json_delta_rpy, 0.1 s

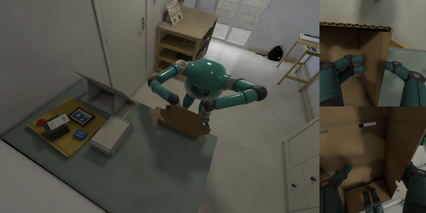R 510 -32 885, -24 33 -91, -96 2 27, 100, tips 0 -59 145, 12 59 147, -12 58 146. L 531 104 881, 7 -2 -100, -3 100 -2, 32, tips 0 25 131, 12 -24 132, -12 -23 131. Base. Camera 1229 69 1794, -61 -25 -75, -45 89 7

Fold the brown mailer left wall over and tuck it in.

{"right": {"grip": 0.77}, "left": {"position": {"x": 3.9, "y": 0.7, "z": -5.2}, "rotation": {"roll": -1.6, "pitch": 0.0, "yaw": 0.4}, "grip": 0.20, "thumb": {"thumb_x": 0.0, "thumb_y": -2.9, "thumb_z": -0.8}, "index": {"index_x": 0.0, "index_y": 1.5, "index_z": -0.5}, "middle": {"middle_x": 0.0, "middle_y": 2.3, "middle_z": -0.7}}}
